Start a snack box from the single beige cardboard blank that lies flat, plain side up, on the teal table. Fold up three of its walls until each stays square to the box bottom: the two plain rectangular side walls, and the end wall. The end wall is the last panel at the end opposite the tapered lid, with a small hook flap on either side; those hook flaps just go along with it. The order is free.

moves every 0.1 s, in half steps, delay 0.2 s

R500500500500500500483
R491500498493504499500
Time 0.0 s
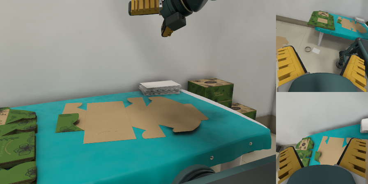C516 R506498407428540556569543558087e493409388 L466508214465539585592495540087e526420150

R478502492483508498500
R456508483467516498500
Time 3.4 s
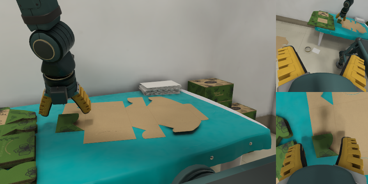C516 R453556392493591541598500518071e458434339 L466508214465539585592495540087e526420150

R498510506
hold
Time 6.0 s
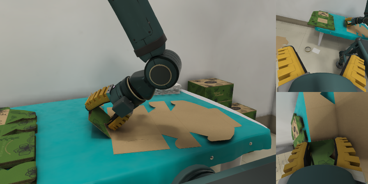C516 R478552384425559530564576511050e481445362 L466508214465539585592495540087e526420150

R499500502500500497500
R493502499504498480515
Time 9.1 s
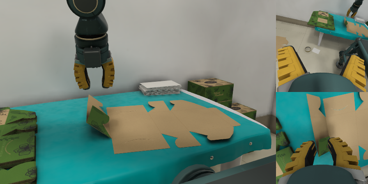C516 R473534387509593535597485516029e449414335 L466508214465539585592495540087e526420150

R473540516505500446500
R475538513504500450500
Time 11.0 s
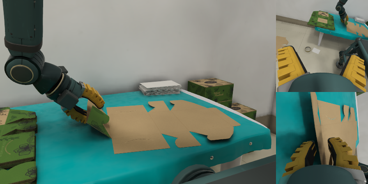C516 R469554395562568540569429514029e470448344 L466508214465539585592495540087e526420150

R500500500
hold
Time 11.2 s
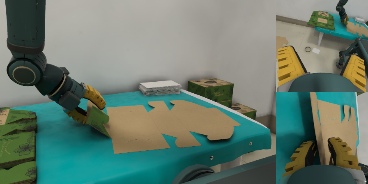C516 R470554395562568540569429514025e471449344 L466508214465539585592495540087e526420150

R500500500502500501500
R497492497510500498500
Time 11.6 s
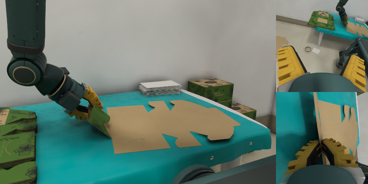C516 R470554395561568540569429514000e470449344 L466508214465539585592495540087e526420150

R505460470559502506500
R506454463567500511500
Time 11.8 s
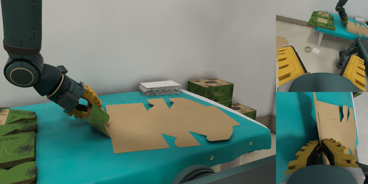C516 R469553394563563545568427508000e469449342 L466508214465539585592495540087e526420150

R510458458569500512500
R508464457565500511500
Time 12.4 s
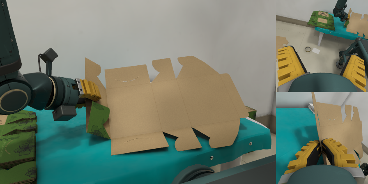C516 R472540382558527577575446463000e463451314 L466508214465539585592495540087e526420150

R502514515471498493500e485480524
R506526524451492489500
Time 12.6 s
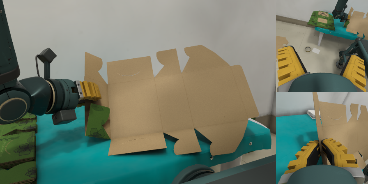C516 R472539380557522579577451458000e463451313 L466508214465539585592495540087e526420150

R509534524440486487500
R512540513435482483500
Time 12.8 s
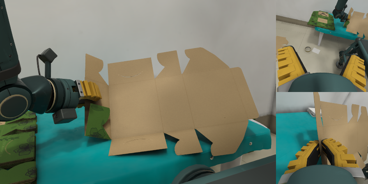C516 R472541382557528577576446464000e462450314 L466508214465539585592495540087e526420150

R516542503435480480500
R519544490441476480500
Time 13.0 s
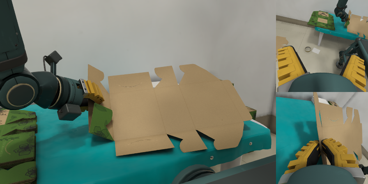C516 R473544384555542572574435481000e460446319 L466508214465539585592495540087e526420150

R521540482448476481500
R523520477453476478500
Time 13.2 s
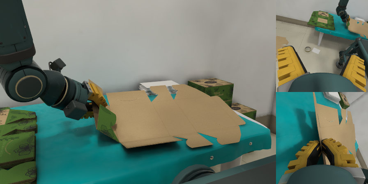C516 R475549385554554565569428503000e459443325 L466508214465539585592495540087e526420150

R521500476454476476500
R518488476450476472500
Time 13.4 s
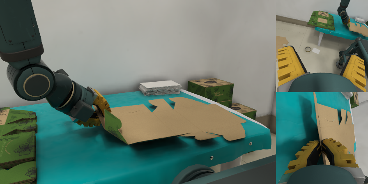C516 R477553383552562558563426524000e460443329 L466508214465539585592495540087e526420150

R517486480445478465500
R511488488444480461500
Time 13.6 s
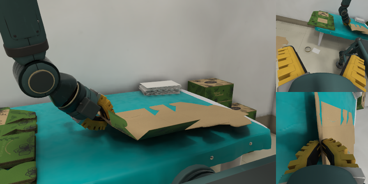C516 R480554380553567552552426542000e459440332 L466508214465539585592495540087e526420150

R504492495446484458500
R497496503451488459500
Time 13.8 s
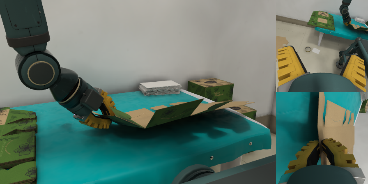C516 R482552377559570540535433565000e460435343 L466508214465539585592495540087e526420150

R493498508457492465500
R492500509467496474500
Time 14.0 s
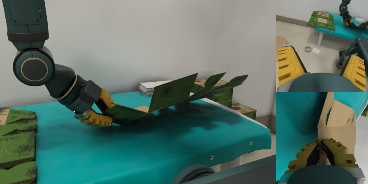C516 R482551377566568533524440576000e463436347 L466508214465539585592495540087e526420150

R495502506479498484500
R503502497503498503500
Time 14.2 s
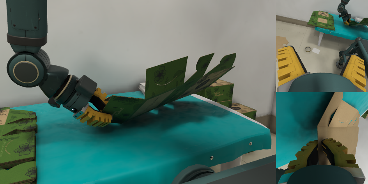C516 R481551378575562522513452587000e470443351 L466508214465539585592495540087e526420150

R511502488524500521500
R517502480539500534500
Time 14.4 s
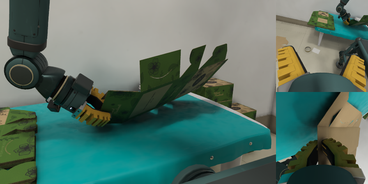C516 R480551379578560520511456589000e470443351 L466508214465539585592495540087e526420150

R521502476547500541500
R522506474550500543500
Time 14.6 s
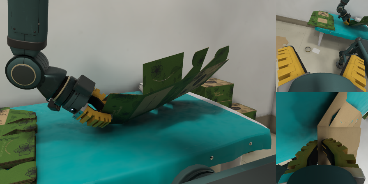C516 R481551377573563525514450585000e467440350 L466508214465539585592495540087e526420150

R520508477551500545500
R517510480548500542500
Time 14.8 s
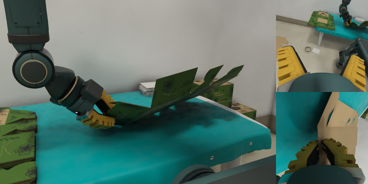C516 R484552375563568537522439576000e461435344 L466508214465539585592495540087e526420150

R512510484542500537516
R508508491528502532500
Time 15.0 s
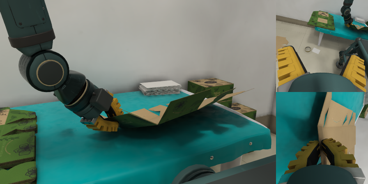C516 R486553372551570550533430563000e456436329 L466508214465539585592495540087e526420150

R508506497512502529500
R506502500504500520500
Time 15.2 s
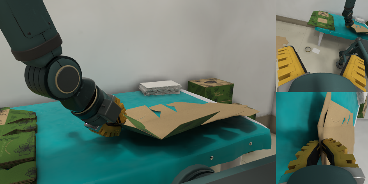C516 R488554370540567562546426550000e458444308 L466508214465539585592495540087e526420150

hold
hold
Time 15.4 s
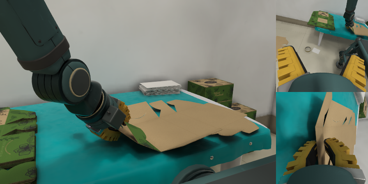C516 R488554370535569564552429548023e459445304 L466508214465539585592495540087e526420150

hold
hold
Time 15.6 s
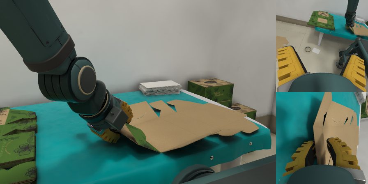C516 R489554370532569565554431547024e460446300 L466508214465539585592495540087e526420150

hold
R493504508498510493512
R487506518498520485500e482474609
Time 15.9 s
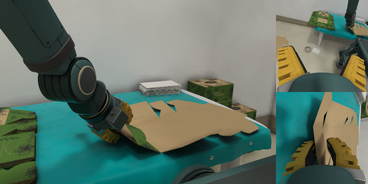C516 R489554370532569565554431547024e460446300 L466508214465539585592495540087e526420150

R475504534495526482500e493474642
R472502542492530482500e512482641 L500500500
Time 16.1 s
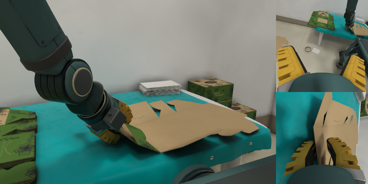C516 R488555371538568563554429545024e459445305 L466508214465539585592495540087e526420150

R468498549488526489500e521484622
R464502553486518501500
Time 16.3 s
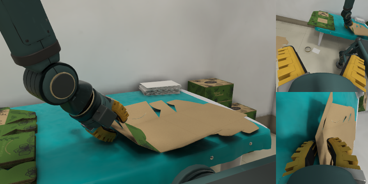C516 R485555374549567557553426542031e457442319 L466508214465539585592495540087e526420150

R481502540487512502500
R486500528492508503462
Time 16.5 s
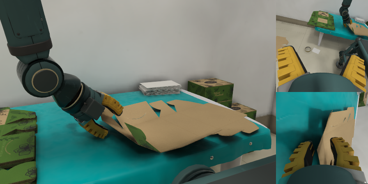C516 R481555381556569546555428542039e460439338 L466508214465539585592495540087e526420150

R494500513
hold
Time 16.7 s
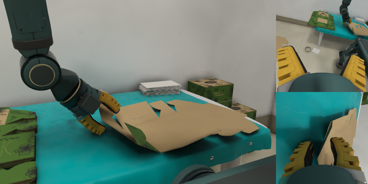C516 R480554383557571542557429542039e462439341 L466508214465539585592495540087e526420150

hold
hold
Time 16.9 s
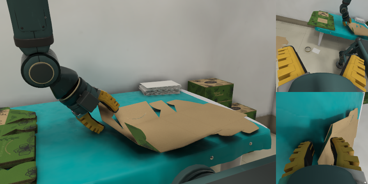C516 R479554384556572541558430542033e462438343 L466508214465539585592495540087e526420150

hold
R500498500499500502500
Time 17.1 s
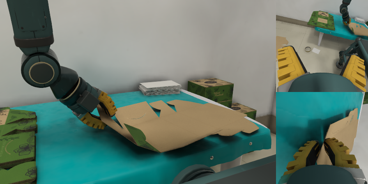C516 R479554384556572541558430542001e462438343 L466508214465539585592495540087e526420150

R502496501493500508500
R505494504488500516500
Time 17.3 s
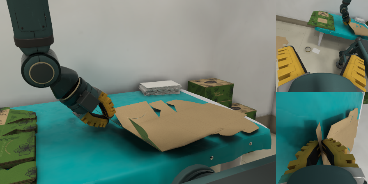C516 R479554384556572541558430543000e462438343 L466508214465539585592495540087e526420150

R511492509479500530500
R516488512470500540500
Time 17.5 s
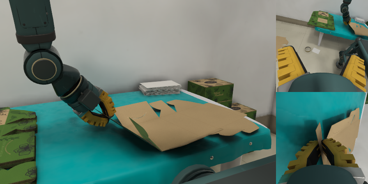C516 R479554385553575539560434545000e462437344 L466508214465539585592495540087e526420150

R518486513465500546500
R519490511465500546500
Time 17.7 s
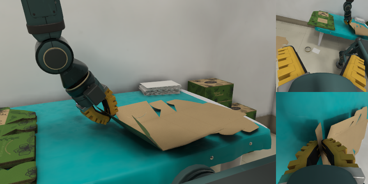C516 R481553386544584533568446550000e461432347 L466508214465539585592495540087e526420150

R521494513466500545500
R519496514467500543500
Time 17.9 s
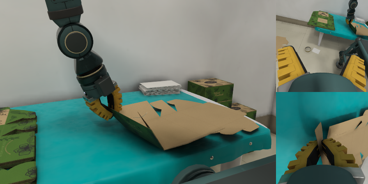C516 R483551387525595518577469557000e464423360 L466508214465539585592495540087e526420150

R514496512473500534500
R508498509482500524500
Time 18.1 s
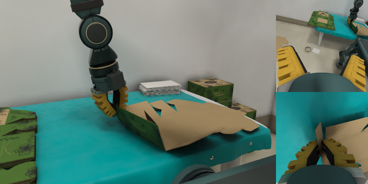C516 R485551388513599509579484559000e468421365 L466508214465539585592495540087e526420150

R503500508491500513500
R502500504
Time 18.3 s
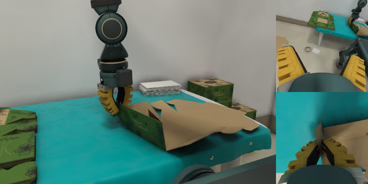C516 R486551389500600499580500560000e485418382 L466508214465539585592495540087e526420150

R502500501499500502500
hold
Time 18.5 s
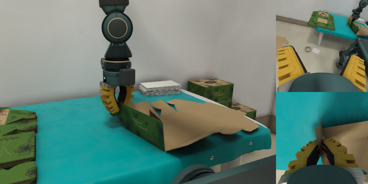C516 R487551390498600498580503559000e489418384 L466508214465539585592495540087e526420150

hold
R501502498499500502500
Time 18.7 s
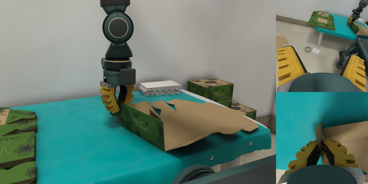C516 R487551390497600498580504559000e489418384 L466508214465539585592495540087e526420150

R503502500495500506500
R507502501491498511500
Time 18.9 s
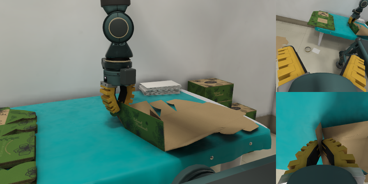C516 R487551390497600497580504559000e490418385 L466508214465539585592495540087e526420150

R509504502488496516500e651522552
R507504504486492519500e684540539
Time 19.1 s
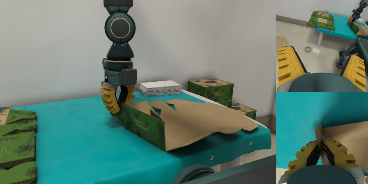C516 R487551390495600495580507559000e494418387 L466508214465539585592495540087e526420150

R508502507484488521500e682554513
R506502508486486522500e652558490
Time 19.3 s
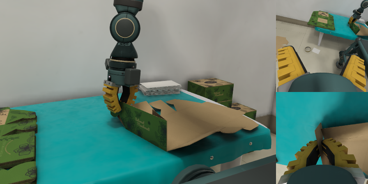C516 R488551390487599489577517561000e518422394 L466508214465539585592495540087e526420150

R506502508487486524500e625560476
R503502500490490518500e600560465
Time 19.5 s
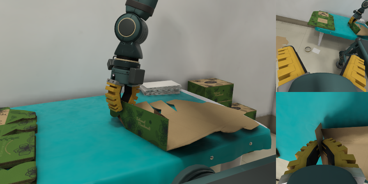C516 R489551391482597484574524563000e527425394 L466508214465539585592495540087e526420150

R501502498495494512500e584560459
R500502500504504495500
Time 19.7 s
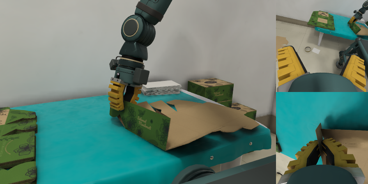C516 R489551392476595479568532565000e541431392 L466508214465539585592495540087e526420150

R497502497511514481526
R490500494515518473500e403444538
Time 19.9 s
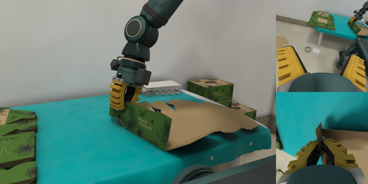C516 R489551392473594478567535566000e550437388 L466508214465539585592495540087e526420150

R491500492518518473500e403454526
R494500495514512481500e434474511
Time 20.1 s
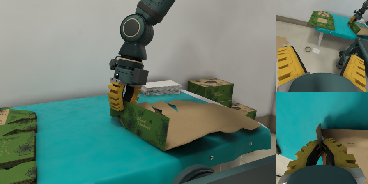C516 R489551391481597484573525563000e546434390 L466508214465539585592495540087e526420150

hold
hold
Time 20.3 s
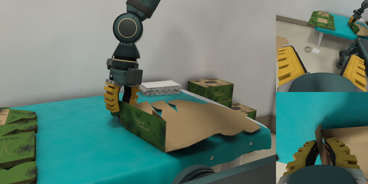C516 R488551391489599491579514560028e535429393 L466508214465539585592495540087e526420150

hold
hold
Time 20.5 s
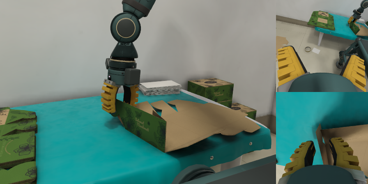C516 R488551391491599493580512559034e532428393 L466508214465539585592495540087e526420150

hold
R500486500500502500500
R500470500501504498500
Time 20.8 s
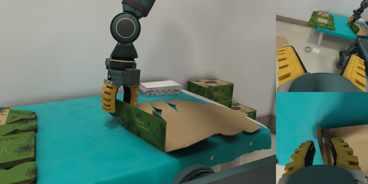C516 R488551391491599493580512559034e532428393 L466508214465539585592495540087e526420150

R503456505503512497500
R505452510502522494500e515460513
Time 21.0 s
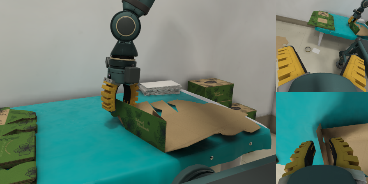C516 R488548391491599493581511558034e532425394 L466508214465539585592495540087e526420150

R510456516505540488500e504462511
R516466522507558483500e489464509
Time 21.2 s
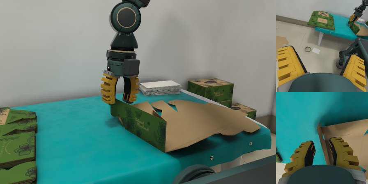C516 R488544391492600495584510554034e533422395 L466508214465539585592495540087e526420150

R517478526509568481500e490482505
R519488530510574479500e497500500
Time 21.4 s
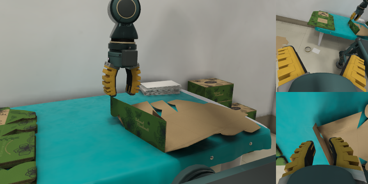C516 R490539394498600499594502533034e533416397 L466508214465539585592495540087e526420150

R519500530511576478500e495514496
R519512530510578477500e487524494
